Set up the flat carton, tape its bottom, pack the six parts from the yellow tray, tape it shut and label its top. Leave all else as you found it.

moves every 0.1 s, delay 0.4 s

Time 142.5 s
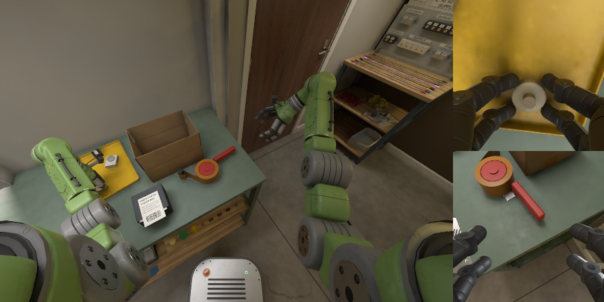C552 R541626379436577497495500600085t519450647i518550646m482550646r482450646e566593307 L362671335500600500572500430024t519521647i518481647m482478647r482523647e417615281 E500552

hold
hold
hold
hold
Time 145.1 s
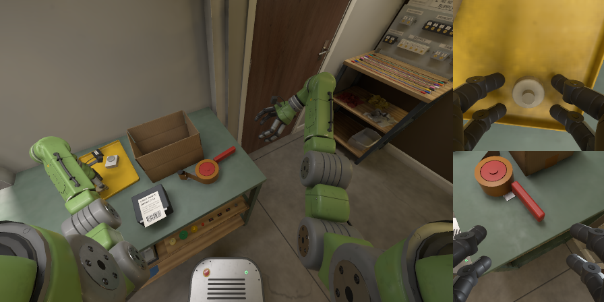C552 R541627379436577497495500600085t519450647i518550646m482550646r482450646e566594307 L362671335500600500572500431045t518530647i518468647m482469647r482532647e417616281 E500552

Lt500495500i500505500m500505500r500494500
Lt500495500i500505500m500505500r500494500
Lt500495500i500505500m500505500r500494500
Lt500495500i500505500m500505500r500494500
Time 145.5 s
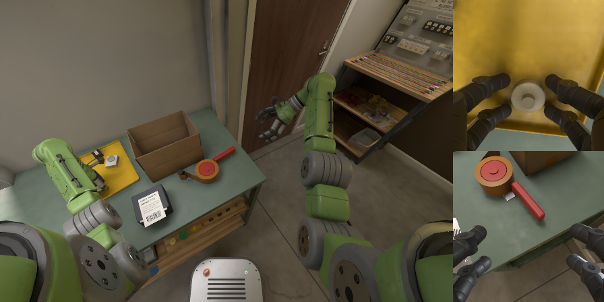C552 R541627379436577497495500600085t519450647i518550646m482550646r482450646e566594307 L362672335500600500572500430033t518523647i518474647m482474647r482525647e417617281 E500552

Lt500495500i500505500m500501500r500497500
L500499498t500500499i500505500r500499499
Lt500496498i500507498m500509497r500491497
Lt500491496i500512495m500516494r500485494
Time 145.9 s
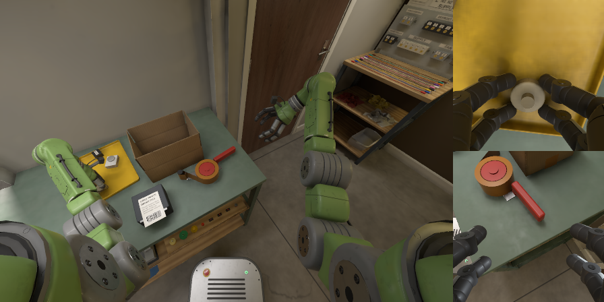C552 R541627379436577497495500600085t519450647i518550646m482550646r482450646e566594307 L362672335500600500572500430020t518517647i518480647m482480647r482518647e417617281 E500552

Lt500490496i500513494m500517494r500483493
Lm500515495
L501497499
L501484499r500485494
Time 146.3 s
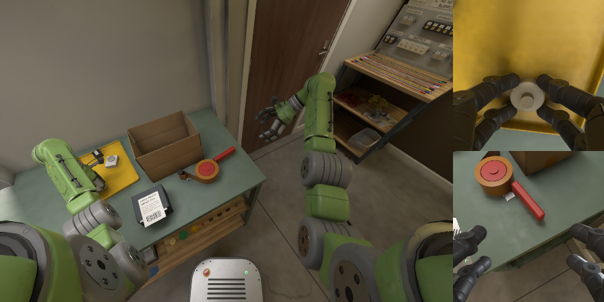C552 R541627379436577497495500600085t519450647i518550646m482550646r482450646e566594307 L362672334500600500572500430015t518515646i518484647m482481647r482517647e417617281 E500552

L501469499
L503456500e498484504
L506450501502499501500i500513495m500515494r500484494
L515449506507497503500t500490496i500515494m500517493r500482493
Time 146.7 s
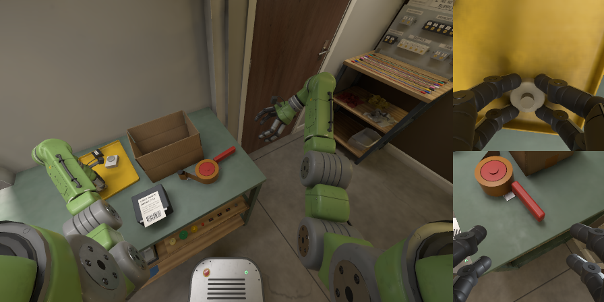C552 R541627379436577497495500600085t519450647i518550646m482550646r482450646e566594307 L362672334500600500572500430012t519513646i518485646m482482646r482515646e417617281 E500552

L527453510511495504500t500489496i500517493m500519492r500480492
L537456514515494506500t499488495i500517492m500520492r500479491
L543459517518492507500i500518492
L546461519519492507500
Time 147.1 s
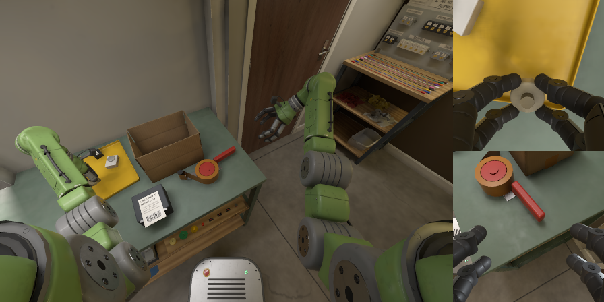C552 R541627379436577497495500600085t519450647i518550646m482550646r482450646e566594307 L363655335499600502572502431012t519513646i518485646m482483646r482515646e417611281 E500552

L546462519519492507500
L547467520517490504500e526510491
L548473521515488500500
L550481524511486493500
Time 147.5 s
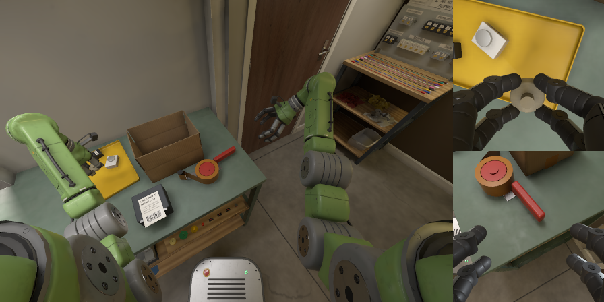C552 R541627379436577497495500600085t519450647i518550646m482550646r482450646e566594307 L376636342489597522577523440011t519512646i518485646m482483646r482515646e428610275 E500552

L552489525508484487500t499491497i500515494m500517494r500483493
L554495525506483483500t499490496i500517493m500519493r500481492
L554496525506482481500t499489495m500520492r500480491
L554496525506482481500
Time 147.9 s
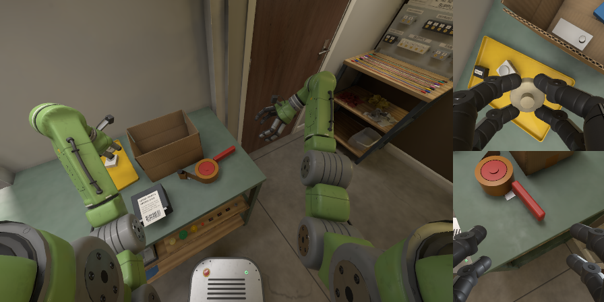C552 R541626380436577497495500600085t519450647i518550646m482550646r482450646e566593307 L396620351477587543582541461011t519512646i518485646m482483646r482515646e440612270 E500552

L554496525505482481500
L553498525505482481500
L551501524504483482500
L540513521498487486500
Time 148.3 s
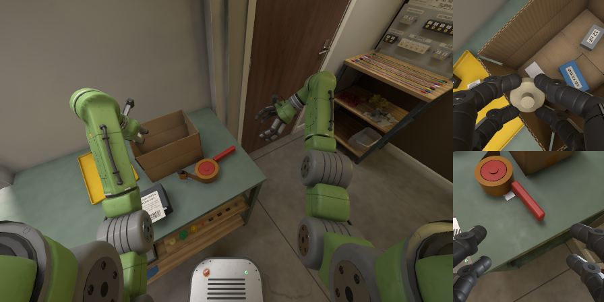C552 R541626380436577497495500600085t519450647i518550646m482550646r482450646e566593307 L419617363485587547596523488011t519513646i518485646m482483646r482515646e446608273 E500552

L527527517491490491500
L514543513484494495500
L504554509479498497500
L499557504479500498500
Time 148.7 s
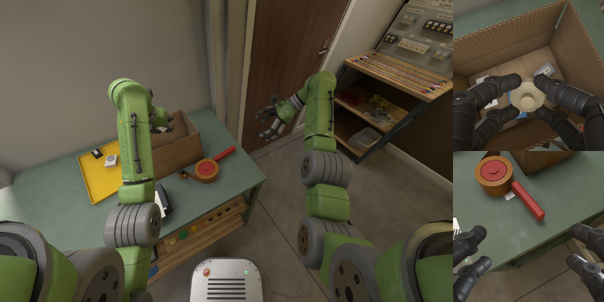C552 R541626379436577497495500600085t519450647i518550646m482550646r482450646e566593307 L443617374495587550599497515011t519512646i518485646m482483646r482515646e451603277 E500552

L498553500482501499500
L499549497485501500500
L499545494488500500500
L499538494492500500500
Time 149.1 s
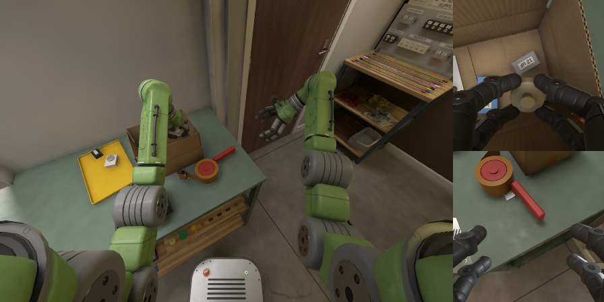C552 R541626380436577497495500600085t519450647i518550646m482550646r482450646e565593307 L451634380499596529596493526011t519512646i518485646m482483646r482515646e453600289 E500552

L499531496496500500500
L500525497498500500500
L500520498
L500511499
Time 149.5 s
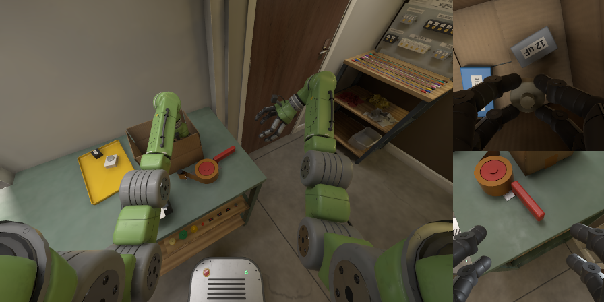C552 R541626379436577497495500600085t519450647i518550646m482550646r482450646e566593306 L451657378500600504596499527011t519512646i518485646m482483646r482515646e452600298 E500552

hold
hold
hold
hold
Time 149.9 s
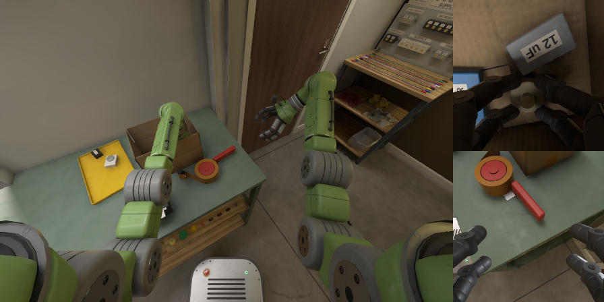C552 R541626379436577497495500600085t519450647i518550646m482550646r482450646e566593307 L451669377500600499596500527011t519512646i518485646m482483646r482515646e452603300 E500552

hold
L499500499i501518492m501520491r501480491
hold
L499499498i501518492m501520492r501480491
L499499498
hold
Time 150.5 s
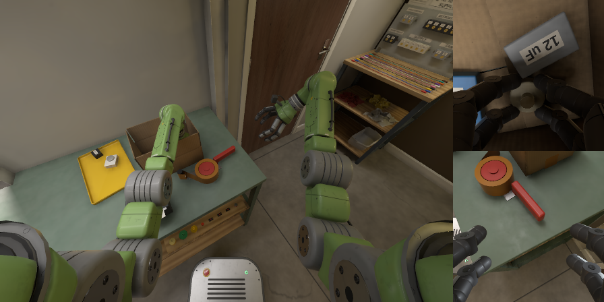C552 R541626379436577497495500600085t519450647i518550646m482550646r482450646e566593307 L451670378500600500596500527011t519512646i518485646m482483646r482515646e452604300 E500552

Lt499491496i501514494m501516494r501484493
Lt500497499i500506498m500506498r500494498
Lt500501500i500499500m500499500r500501500
Lt500501500i500499500r500501500
Lt500501500i500499500m500499500r500501500
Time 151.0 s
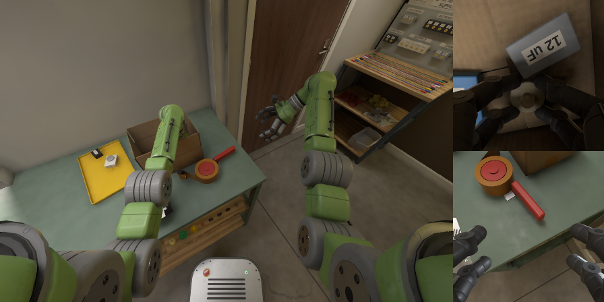C552 R541626379436577497495500600085t519450647i518550646m482550646r482450646e566593307 L450670377500600500596500527012t519513646i518485646m482483646r482515646e452604300 E500552

Lt500502500i500498500m500498500r500501500
Lt500506500i500495500m500495500r500505500
Lt499512500i500490500m500491500r500509499
Lm500493500
Lt500505500i500496500m500498500r500504500
hold
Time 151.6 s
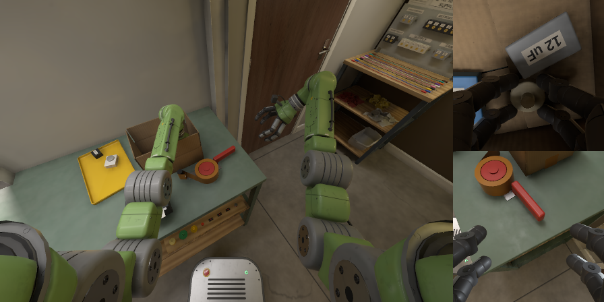C552 R541626379436577497495500600085t519450647i518550646m482550646r482450646e566593307 L450670377500600500596500527017t519516646i518482646m482480647r482518647e452604300 E500552

hold
L500498499
L500489499
L500477499501500500500
L500465501504500500500
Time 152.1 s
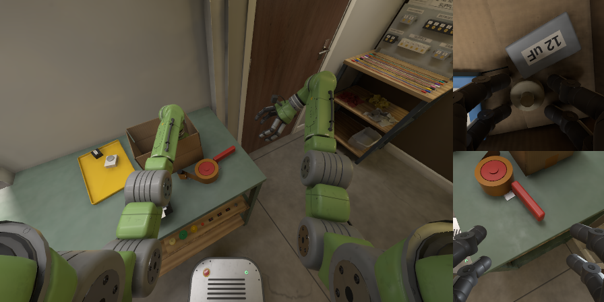C552 R541626379436577497495500600085t519450647i518550646m482550646r482450646e566593307 L450670377500600500596500527036t519526646i518474646m482474647r482526647e452604300 E500552

L500458502508500500500
L500449502512500500500
L500444501515500500500
L499441498519500500500
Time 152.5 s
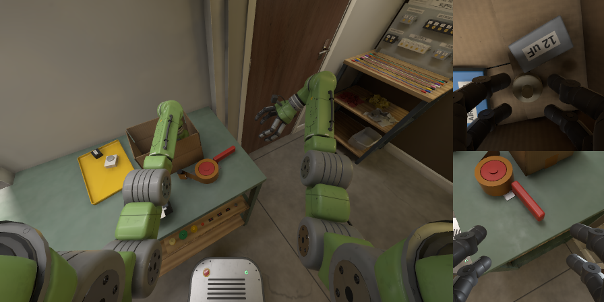C552 R541626379436577497495500600085t519450647i518550646m482550646r482450646e566593307 L450663378500600501596500527036t519526646i518474646m482474647r482526647e452602299 E500552

L499442494521500500500
L500442492522500501500
L500444492522500501500
L500464494515500500500
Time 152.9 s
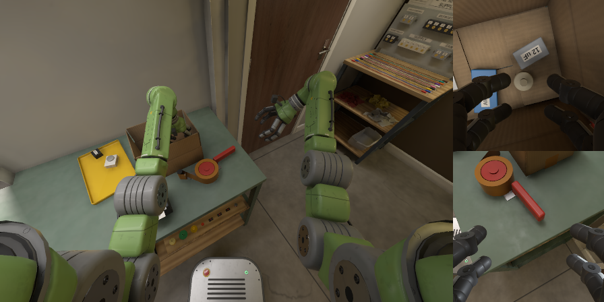C552 R541626379436576497495500600085t519450647i518550646m482550646r482450646e566593307 L450641380500598521596495526036t519526646i518474646m482474647r482526647e452598292 E500552

L500488497
hold
hold
hold
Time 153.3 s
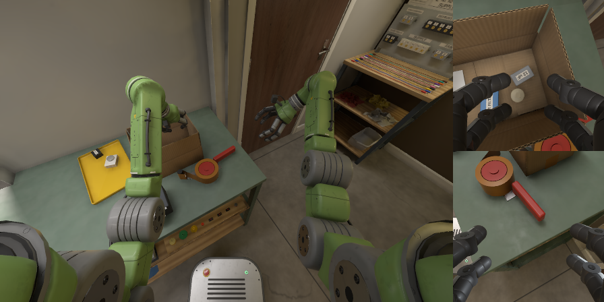C552 R541626380436576497495500600085t519450647i518550646m482550646r482450646e566593307 L450616378499586552596487523036t519526646i518474646m482474647r482526647e453601280 E500552

hold
L486500497498516509500t500506500i500495500m500494500r500506500
L472501496495531517500t500511500i500489500m500489500r500511500
L466501496494537520500t500515500i500484500m500484500r500516500
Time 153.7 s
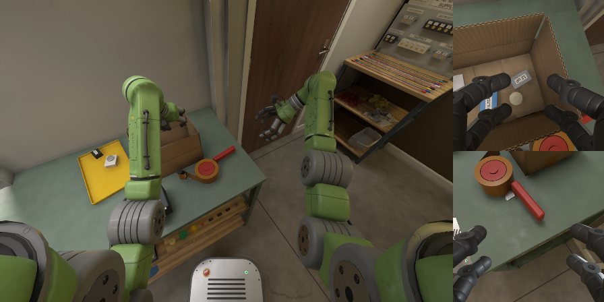C552 R541626379436577497495500600085t519450647i518550646m482550646r482450646e566593307 L450616378499585553596487523036t519526646i518474646m482474647r482526647e453602278 E500552

L466502496493537520500t500517500i500482500m500482500r500518500
L467501495493537520500t500514500i500485500m500485500r500515500
L467501495494538519500
L467501495494539518500
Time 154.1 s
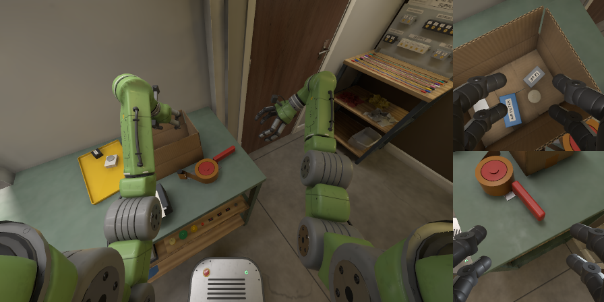C552 R541626380436576497495500600085t519450647i518550646m482550646r482450646e565593307 L443616377500587549600503494051t519534646i518467646m482467647r482533647e450602280 E500552

L468501494494539517500
L468501495494539515500
L467502495494539515500
L467501495494539515500
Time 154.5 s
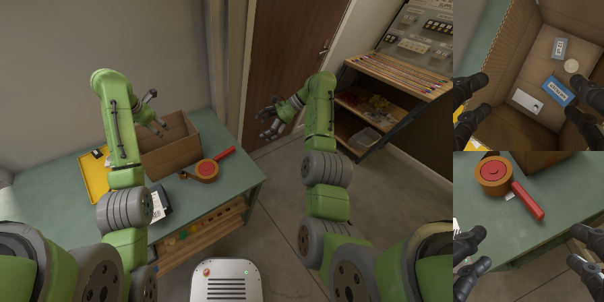C552 R541626379436577497495500600085t519450647i518550646m482550646r482450646e566593307 L428617375500592540576526441083t519550646i518451647m482451647r482549647e445600284 E500552

L468501495494539514500
L468501495494540513500
L468501495494541511500
Re500501502 L468501495494541510500e483488511
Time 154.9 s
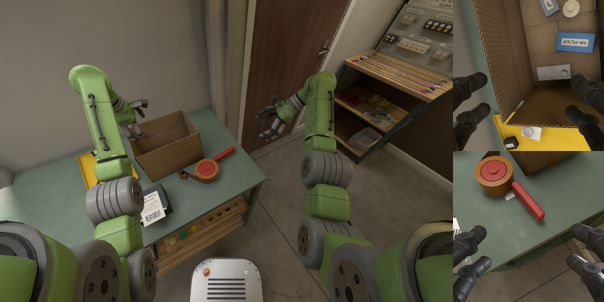C552 R541626379436577497495500600085t519450647i518550646m482550646r482450646e566593307 L414618373500595532523531408084t519550646i518450646m482450647r482550647e438598290 E500552

L468501495494541510500
L468502495494540509500
L468505495494538508500
L466513494496533508500
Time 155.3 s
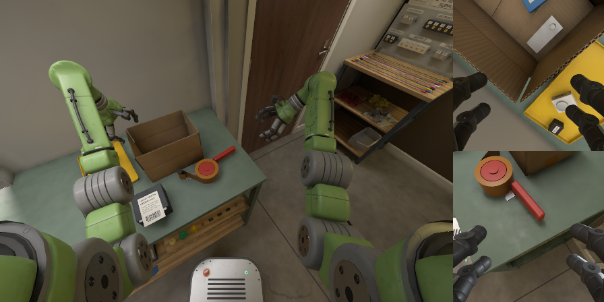C552 R541626379436577497495500600085t519450647i518550646m482550646r482450646e566593307 L400619371500597523461521411084t519550646i518450646m482450647r482550647e431595295 E500552

Re500501502 L465524494498526507500e485510502
L464535493500518505500
L462543493502512503500
L462547493502510503500
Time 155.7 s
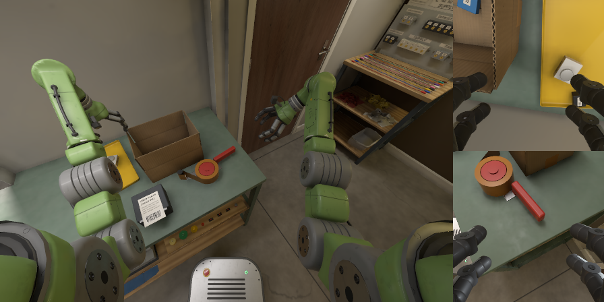C552 R541627379436577497495500600085t519450647i518550646m482550646r482450646e566594307 L386622369499599515416507447084t519550646i518450646m482450647r482550647e423592299 E500552

L464545494502509503500
L478528496502505502500
L493509498
hold
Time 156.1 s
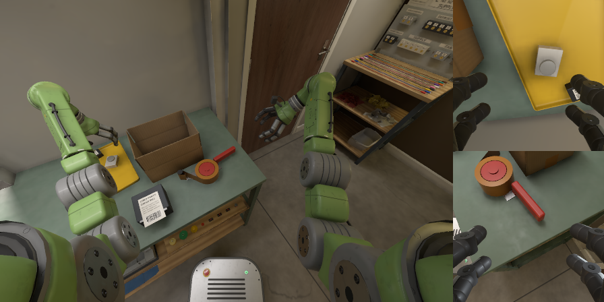C552 R541627379436577497495500600085t519450647i518550646m482550646r482450646e566595307 L369639367497599515405502470084t519550646i518450646m482450647r482550647e415600299 E500552

L503498499501500501500
hold
L501502499t500495500i500503500m500502500r500498500
L500521502t500493500i500505500m500504500r500495500
